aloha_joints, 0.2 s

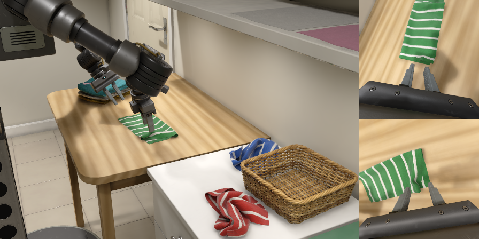R joints 52 35 -82 113 -72 -42 -25, 421 -169 66, 21 16 -96, 2 -99 -16, 45. L joints 47 41 -97 122 -20 -52 34, 392 107 73, 41 -42 -81, -91 -11 -40, 25. Torso joints 864. Camera -35 -1467 691, 37 83 -40, 91 -42 -2
[0.817, 0.718, -1.689, 2.124, -0.342, -0.909, 0.599, 0.23, 0.913, 0.611, -1.434, 1.974, -1.260, -0.737, -0.428, 0.41, 0.864]

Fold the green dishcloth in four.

[0.857, 0.814, -1.670, 2.162, -0.391, -0.751, 0.653, 0.23, 0.912, 0.611, -1.434, 1.974, -1.260, -0.737, -0.428, 0.41, 0.864]
